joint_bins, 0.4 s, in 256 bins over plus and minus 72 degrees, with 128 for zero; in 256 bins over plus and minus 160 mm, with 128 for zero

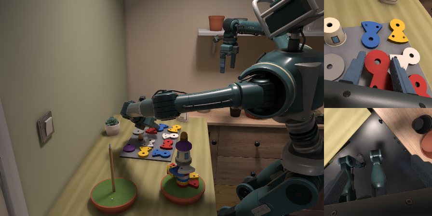R joints 123 54 -98 119 -64 97 -115, 361 -208 298, 0 0 -100, 0 -100 0, 110. L joints 82 41 -106 66 -31 57 -93, 554 161 68, 1 -77 -64, -100 0 -1, 43. Torso joints 326. Base. Camera -192 1098 649, 55 -74 -38, -81 -59 -1

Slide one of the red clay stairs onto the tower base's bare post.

128 128 128 128 128 128 128 255 142 153 124 149 126 137 131 79 127 128 128 128
